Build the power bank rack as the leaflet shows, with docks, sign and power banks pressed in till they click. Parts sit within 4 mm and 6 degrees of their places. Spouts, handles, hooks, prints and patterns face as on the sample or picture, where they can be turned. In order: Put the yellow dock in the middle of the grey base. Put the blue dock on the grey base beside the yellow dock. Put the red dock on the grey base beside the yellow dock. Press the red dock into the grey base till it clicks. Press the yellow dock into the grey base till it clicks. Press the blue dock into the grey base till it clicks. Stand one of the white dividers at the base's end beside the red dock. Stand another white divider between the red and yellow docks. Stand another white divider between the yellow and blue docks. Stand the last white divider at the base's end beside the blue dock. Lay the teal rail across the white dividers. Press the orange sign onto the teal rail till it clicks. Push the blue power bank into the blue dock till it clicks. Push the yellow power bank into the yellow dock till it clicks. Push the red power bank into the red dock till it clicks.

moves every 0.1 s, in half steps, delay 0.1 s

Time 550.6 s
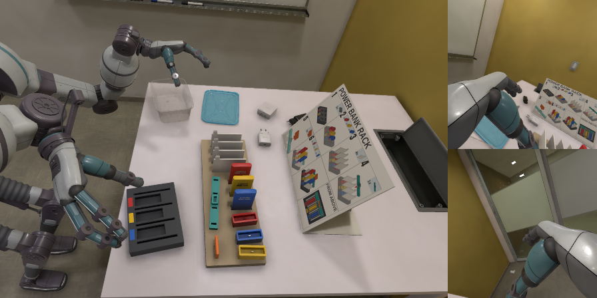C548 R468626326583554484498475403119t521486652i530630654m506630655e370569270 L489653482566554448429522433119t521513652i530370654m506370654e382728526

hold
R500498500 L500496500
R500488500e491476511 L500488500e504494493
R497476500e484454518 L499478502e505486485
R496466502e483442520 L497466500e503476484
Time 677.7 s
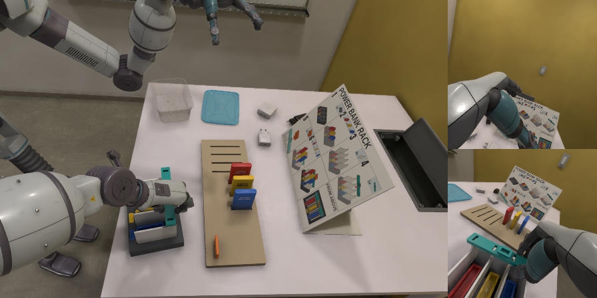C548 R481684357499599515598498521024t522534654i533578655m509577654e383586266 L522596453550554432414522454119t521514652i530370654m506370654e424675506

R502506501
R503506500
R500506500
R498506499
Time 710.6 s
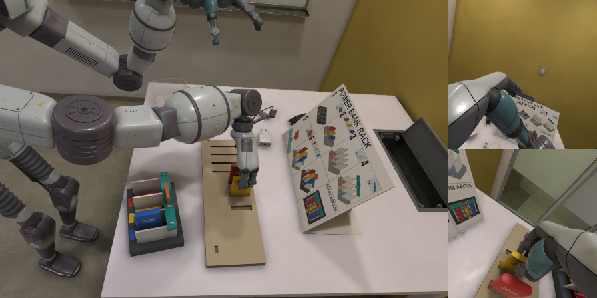C548 R537691390499600499505499400017t521539654i534577655m509577655e440614362 L522596453550554432414522454119t521514652i530370654m506370654e424675506

Rt500501500i499500500m500499500
Rt501510497i499496499m499496498
Rt502519493i498492497m499492496
Rt502521492i499490496m499490495
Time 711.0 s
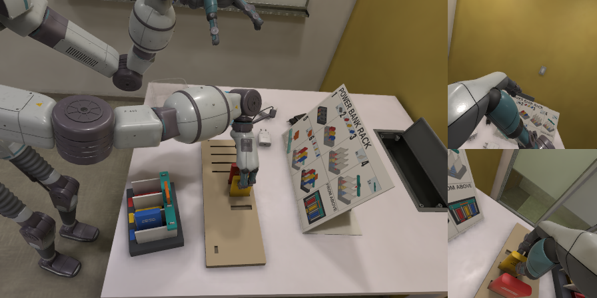C548 R537691390499600499505499400013t522542653i534575655m509575655e440614362 L522596453550554432414522454119t521514652i530370654m506370654e424675506

Rt502520493i498489496m499489495
Rt502521493
Rt502524491i498488496m499488495
hold
R500486500
R500464500e503474487
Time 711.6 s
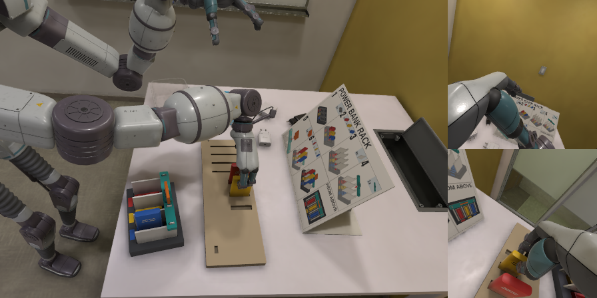C548 R537690390499600499505499400012t521543653i533575654m508575654e440613362 L522596453550554432414522454119t521514652i530370654m506370654e424675506

R500446500
R498448499500500500500
R500462500
hold
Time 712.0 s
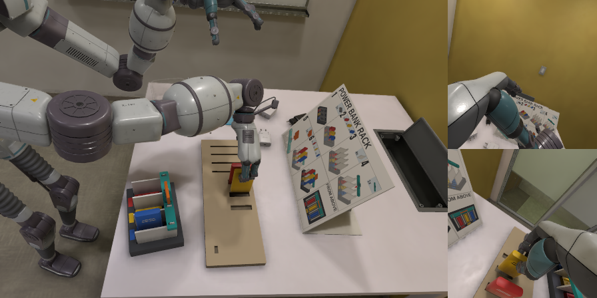C548 R537680390500600499505499400011t521543653i533575654m508575654e441608359 L522596453550554432414522454119t521514652i530370654m506370654e424675506

R500496500t502523492
hold
hold
hold
hold
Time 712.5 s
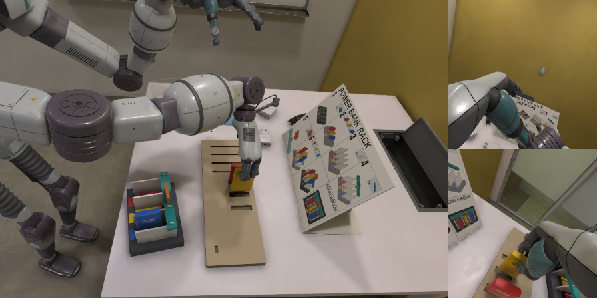C548 R538680390500600499505499400012t521543653i533575654m508575654e441607359 L522596453550554432414522454119t521514652i530370654m506370654e424675506

R498498499
hold
hold
Rt501522492m500489495
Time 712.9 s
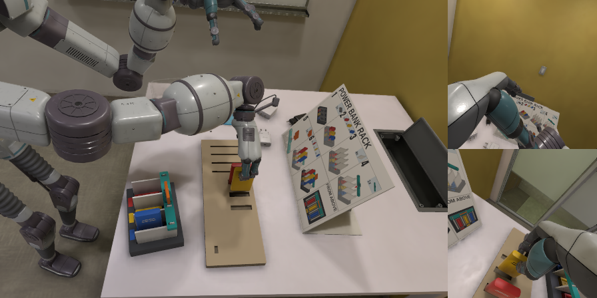C548 R537679390500600499505499400012t521543653i533575654m508575654e441607358 L522596453550554432414522454119t521514652i530370654m506370654e424675506

hold
R500498500500498500500
R491490495500488500500
R481478492500476500500
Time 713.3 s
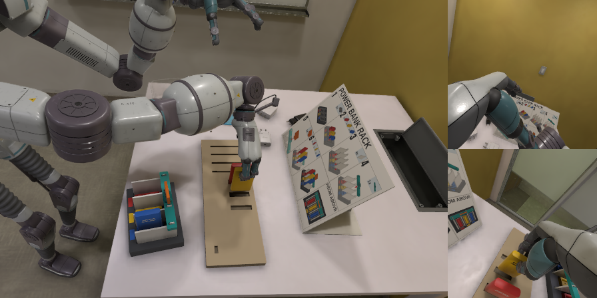C548 R537679390499600499507499400012t521543653i533574654m509575654e441607356 L522596453550554432414522454119t521514652i530370654m506370654e424675506

R469466487502464501500
R460460485502454504500e482464398
R456458484502446504500e474458391
R455456485500444503500e470458393
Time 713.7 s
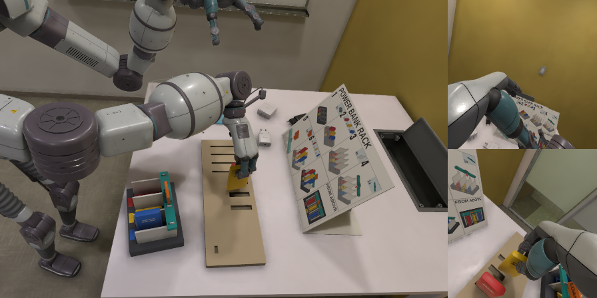C548 R530672387499600498535499406012t521543653i533574654m509575654e437600335 L522596453550554432414522454119t521514652i530370654m506370654e424675506

R452458485500444503500e466464398
R452460485502444504500e461468404
R455458485502442504500e459466410
R455460485502442504500e455468414
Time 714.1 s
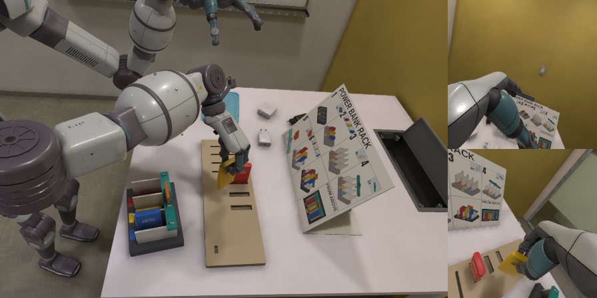C548 R521663385498600498570500428012t521543653i533574654m509575654e429592315 L522596453550554432414522454119t521514652i530370654m506370654e424675506

R455468485502444504500e454476419
R456462486500444503500e451476422
R456468486500442503500e450480426
R456468486500442503500e448482429
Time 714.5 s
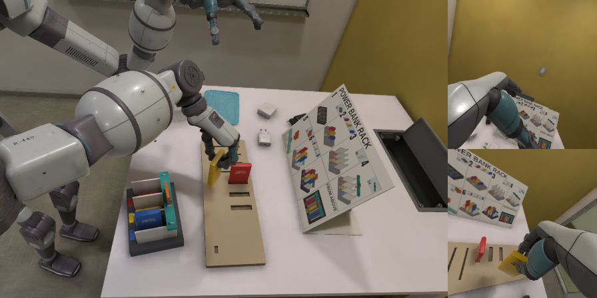C548 R511656382497600496593501463011t521543653i533574654m509575654e419587299 L522596453550554432414522454119t521514652i530370654m506370654e424675506

R455466485500444503500e445482435
R455468485500444503500t501521493i499489497e445486438
R455468485500444503500e447488445
R455474485500444503500e448492447
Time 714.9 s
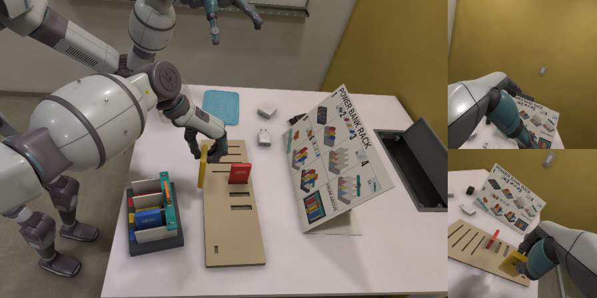C548 R501649379498600493600502504012t521543653i534574654m510575654e408584286 L522596453550554432414522454119t521514652i530370654m506370654e423675506

R458472485500442503500e449490452
R456478486500442503500t502520493i498491497m499490496e453494457
R456480486499444502500e454496461
R456478486500444500500t501519494e458496466
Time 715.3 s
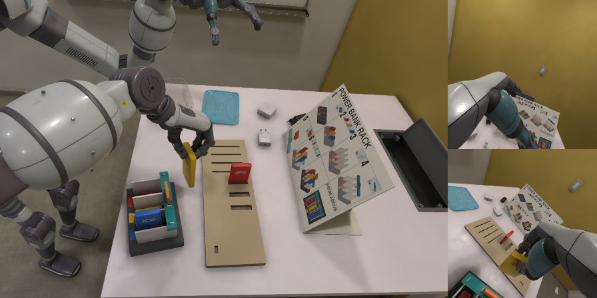C548 R491644376500600491590504544012t521542653i534574654m510575654e398582277 L522596453550554432414522454119t521514652i530370654m506370654e424675506

R456486484499444502500
R455490485499442502500
R456494486499442502500
R458500485499444502500t502518494i498492497m499491496
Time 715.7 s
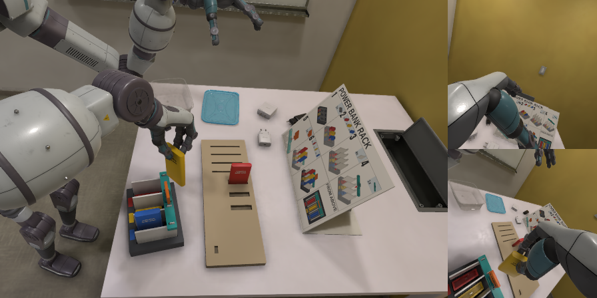C548 R482641373505599490564504577012t521542653i534574654m510575654e390584271 L522596453550554432414522454119t521514652i530370654m506370654e424675506

R456506486499444502500e480516486
R455510485499444502500e483516489
R455516485499442502500t502519494e487522491
R456524484499442502500e490526494
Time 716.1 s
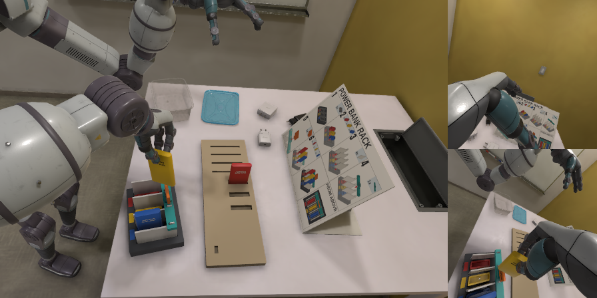C548 R472642370509599491528506596012t521542653i533574654m509575654e386588268 L522596453550554432414522454119t521514652i530370654m506370654e424675506

R458528485500444500500e493526496
R459536486500446500500e497526497
R464550487497452500500
R471564491497464500500
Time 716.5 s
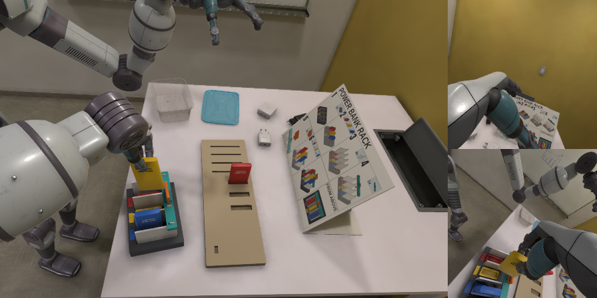C548 R463649367513599495488506599012t521542653i533574654m509575654e384594267 L522596453550554432414522454119t521514652i530370654m506370654e424675506

R485572495499480502500
R496578499e503532505
R502578501e505528507
R502574501e503528505
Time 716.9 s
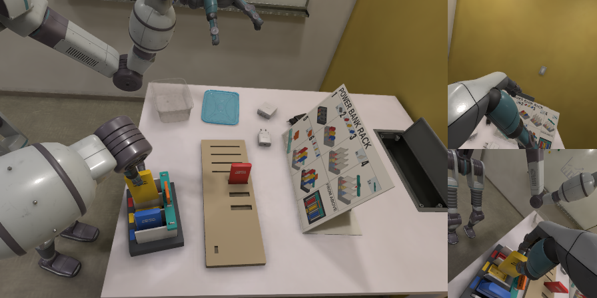C548 R460665366513599496475507597012t521542653i533574654m509575654e385600268 L522596453550554433414522454119t521514652i530370654m506370654e423675506

R500564500e502526504
R500546500
R500522500
hold
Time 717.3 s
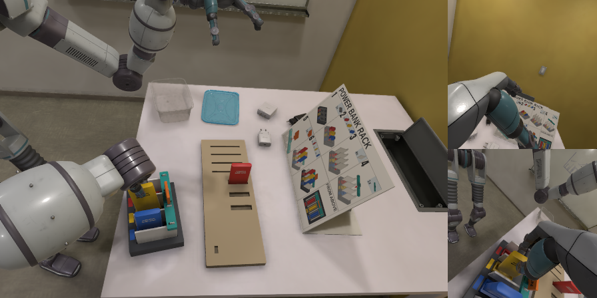C548 R460677366512599496475507597012t521542653i533574654m509575654e385605269 L522596453550554432414522454119t521514652i530370654m506370654e423675506

R500500500
hold
R500500500
hold
R500502500
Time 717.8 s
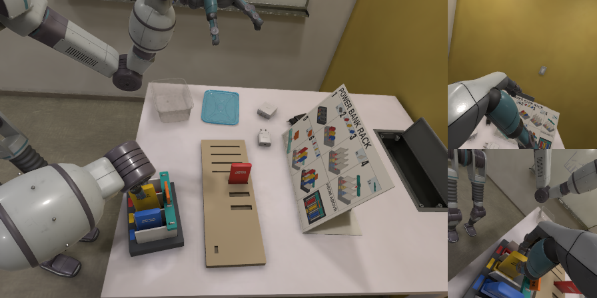C548 R460677366513599496476507597012t521542653i533574654m509575654e385605268 L522596453550554432414522454119t521514652i530370654m506370654e423675506

R500508503
R500512503
R502510501
R502506501
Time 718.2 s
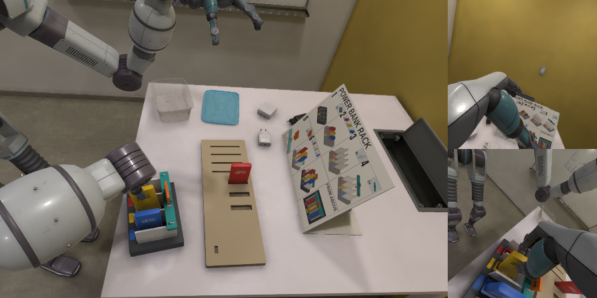C548 R460679367513599496476507597012t521542653i533574654m509575654e385606269 L522596453550554432414522454119t521514652i530370654m506370654e423675506

R499504504
R498502506
R495502506
R496500502503500500500
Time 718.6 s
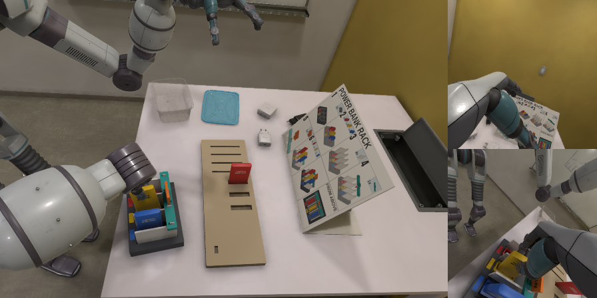C548 R460680368513599496475507597012t521543653i533574654m509575654e386606269 L522596453550554432414522454119t521514652i530370654m506370654e423675506

R495500493504500501500
R498500487507500501500
R499502486509500502500
R500502487507500501500
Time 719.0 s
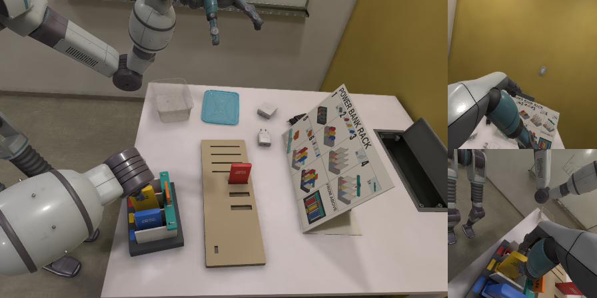C548 R459680366512599500475503597012t521542653i533574654m509575654e383608268 L522596453550554432414522454119t521514652i530370654m506370654e423675506

hold
hold
hold
R508500499501500511500
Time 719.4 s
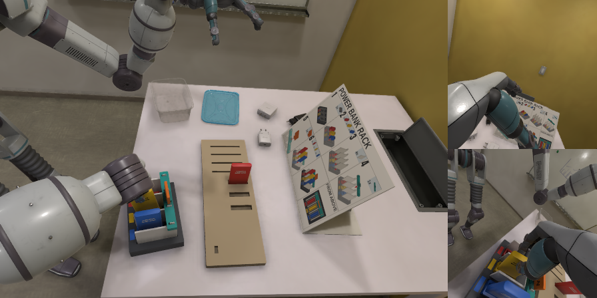C548 R459680365512599502475501597012t521543653i533574654m509575654e382608267 L522596453550554432414522454119t521514652i530370654m506370654e423675506

R518500497502500520500
R521504500499500520500e539498522
R519508503497500516500
R512514505
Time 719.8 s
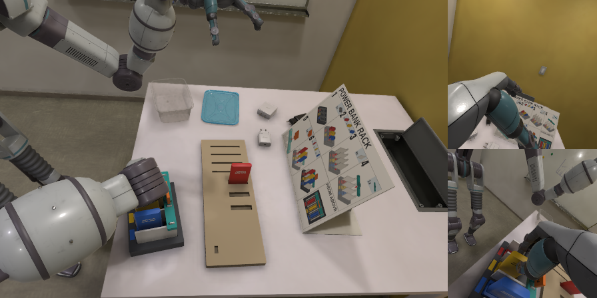C548 R462681365499600502475498597012t521543653i533574654m509575654e389609271 L522596453550554433414522453119t521514652i530370654m506370654e424675506

R504518501
R500512500
hold
hold
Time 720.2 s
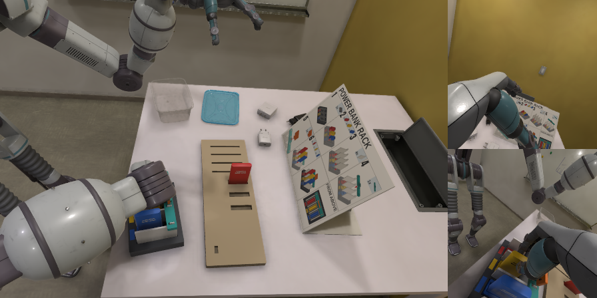C548 R463683365498600501476498597012t521543653i533574654m509575654e390610272 L522596453550554433414522454119t521514652i530370654m506370654e424675506

hold
hold
hold
R500520500
R500536500
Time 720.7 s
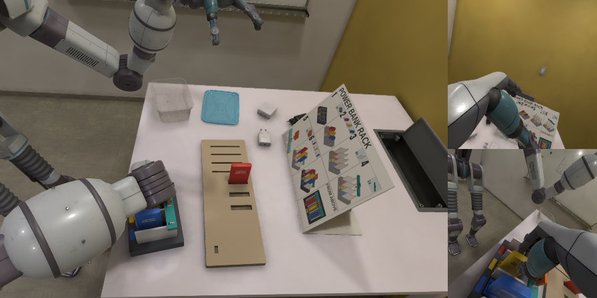C548 R463684365498600501476498597012t521543653i533574654m509575654e390611273 L522596453550554432414522454119t521514652i530370654m506370654e424675506

R498536499499500502500t502520493i499490497m499491496
Rt503522492m499490496
R501534498t503524491i499489496m499489496
Rt503525491
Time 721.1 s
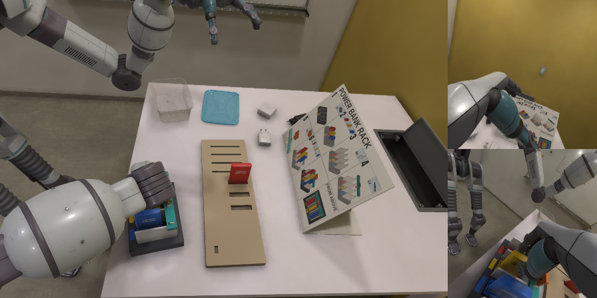C548 R463684365498600501476498597011t521543652i534574654m509574653e390611273 L521596453550554432414522454119t521514652i530370654m506370654e423675506

hold
R498536499
R498538499
hold
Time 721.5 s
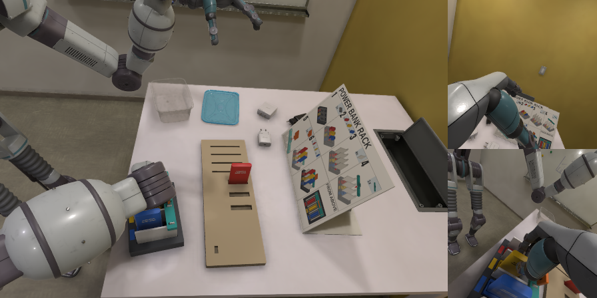C548 R463685365499600501476498597011t521543652i534574654m509574653e390611273 L521596453550554432414522454119t521514652i530370654m506370654e423675506

hold
R500520497t501513496i499494498m500494498e500500500
R500504497t500501500i500499500m500499500e500492500
R501502498t500499500i500501500m500501500
hold
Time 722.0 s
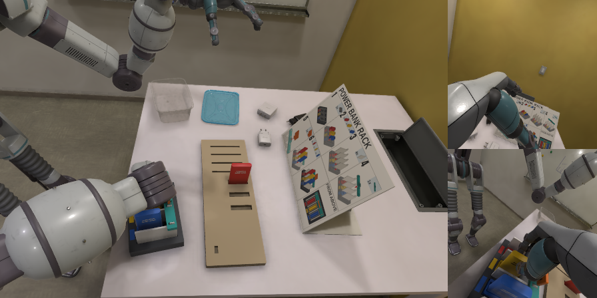C548 R463684365498600501476498597014t522541653i534575654m509575654e390610273 L522596453550554432414522453119t521514652i530370654m506370654e423675506

R498504499t500500499i500501500m500501500
R498498499t500499500m500501500
R500482500t500497500i500503500m500503500
R503460503501500498500
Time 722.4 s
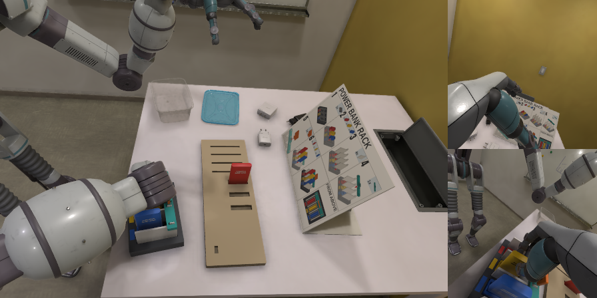C548 R463683365498600501476498597018t522539652i534577654m509577653e390610273 L522596453550554432414522454119t521514652i530370654m506370654e423675506

R521440513502502491500
R540434524503504487500t500498500i500502500m500502500e516472506
R560438535503504481500m500502501e528474516
R574450542504506477500t500498501e534484521
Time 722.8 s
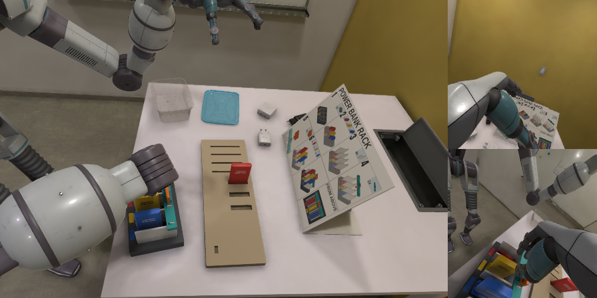C548 R471669370507600503478499597023t521537652i534580654m509580654e393604274 L522596453550554433414522454119t521514652i530370654m506370654e424675506

R583470547505506475500i499501501e536496526
R585490549506506474500e537506531
R588502548506506471500e537510534
R588512548505508470500
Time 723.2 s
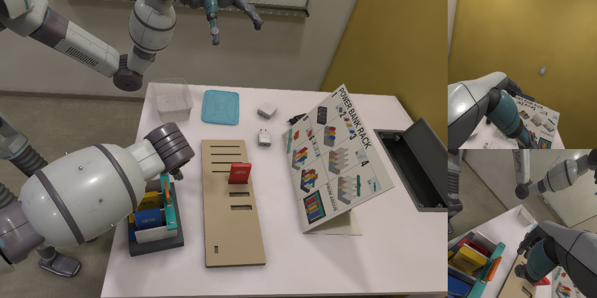C548 R491665380526597506482499598025t521535653i533581655m509581654e401604280 L522595453550554433414522453119t521514652i530370654m506370654e424675506

R586524550503508471500
R588524551503506471500
R589526550503506471500e535524543
R586534550503508471500e533524544
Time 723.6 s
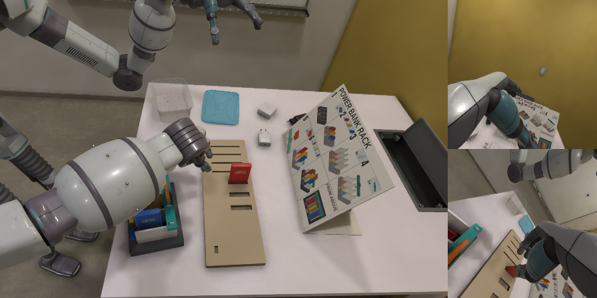C548 R510669390544590506487500599025t521535653i533581655m509581654e410609290 L522596453550554433414522453119t521514652i530370654m506370654e424675506

R585538549502508470500e534528547
R583542547502508470500e532536549
R576544544502506473500e529538549
R565546537502506476500e524536546
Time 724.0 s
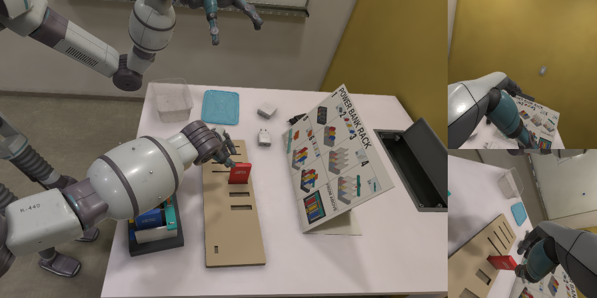C548 R528677400560580505492501600025t521535653i533581655m509581654e417616300 L522596453550554433414522453119t521514652i530370654m506370654e424675506

R545542525501504483500e514530533
R521538513e506524521
R506524502
hold
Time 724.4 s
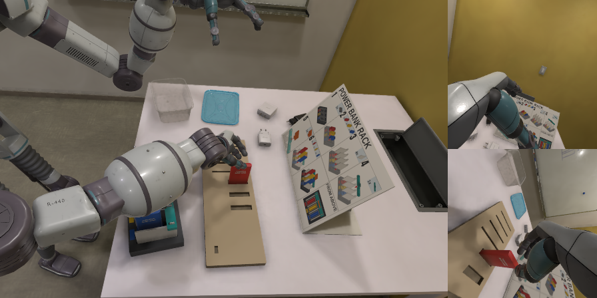C548 R535683404566575504493501600025t521535653i533581655m509581654e419620306 L522596453550554432414522454119t521514652i530370654m506370654e424675506

hold
hold
hold
R500502500
R500504500
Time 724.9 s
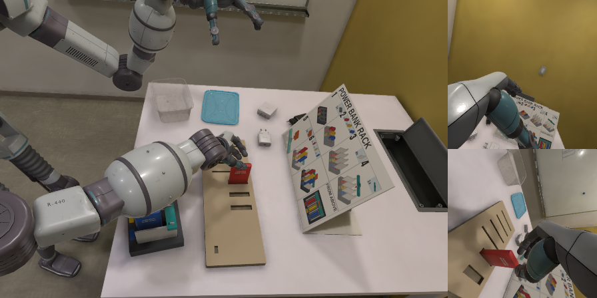C548 R535684404566575504493501600025t521535653i533581655m509581654e419621306 L522596453550554432414522454119t521514652i530370654m506370654e423675506

hold
hold
hold
R500520500501500498500
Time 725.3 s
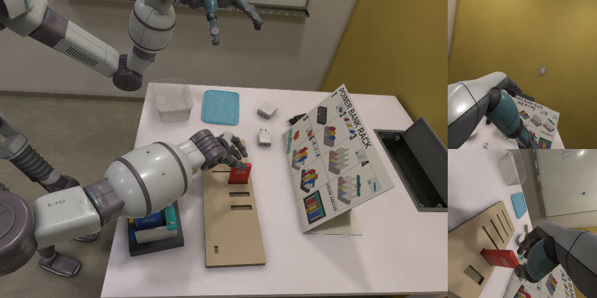C548 R535684404566575504493501600025t521535653i533581655m509581654e419621306 L522596453550554432414522454119t521514652i530370654m506370654e423675506

R500538500
R500548500501500498500
R503536500
R500524500
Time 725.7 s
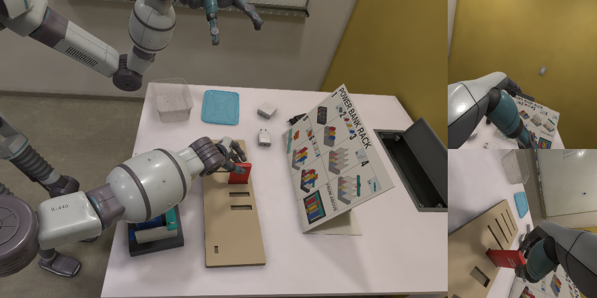C548 R535692404567574505493500600025t521535653i533581655m509581654e418627307 L522596453550554432414522454119t521514652i530370654m506370654e424675506

hold
hold
hold
Rt500502500i500497500m500498500
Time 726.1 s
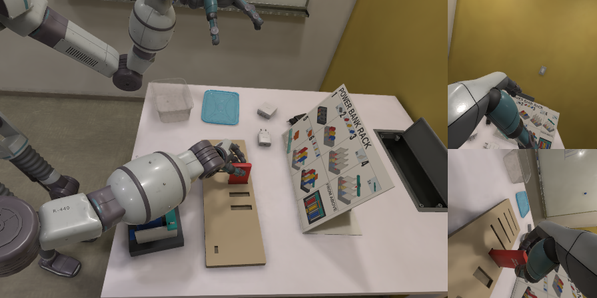C548 R535693404567574505493500600025t521535653i533581655m509581654e418627307 L522596453550554432414522454119t521514652i530370654m506370654e423675506

Rt500506500i500494500m500495500
Ri500494500
Rt500505500i500494500m500495500
Rt500502500i500498500m500495500
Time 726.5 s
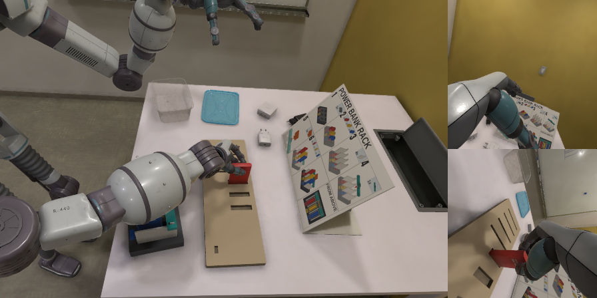C548 R535693404567574505493500600015t521540654i533575655m509576655e418627307 L522596453550554432414522454119t521514652i530370654m506370654e423675506

Rt501509497i500495498m499496498
Rt502519494i499491497m499494497
Rt502521493i498490496m499493496
hold
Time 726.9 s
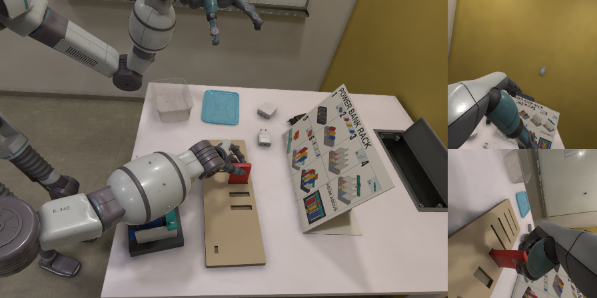C548 R535693404567574505493500600012t521542653i534574655m509574654e418627307 L522596453550554432414522454119t521514652i530370654m506370654e423675506

Ri498489496m500491496
Rt502520493
hold
R500496500
R500476500e504478493
R500452500
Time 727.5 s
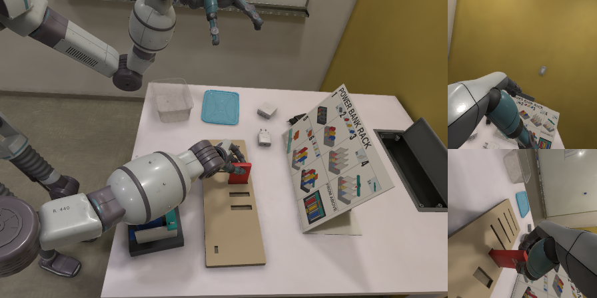C548 R535692404567574505493500600012t521542653i533574655m510574654e418626307 L522596453550554432414522454119t521514652i530370654m506370654e424675506

R500444500
R498454499
R500474500
hold
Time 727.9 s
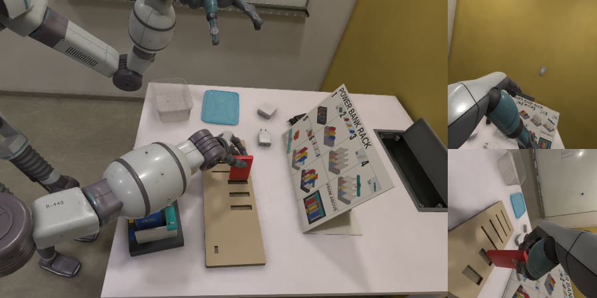C548 R535682404567574504493500600012t521542653i533574655m510574654e419621305 L522596453550554432414522454119t521514652i530370654m506370654e424675506

R500502500
hold
hold
hold
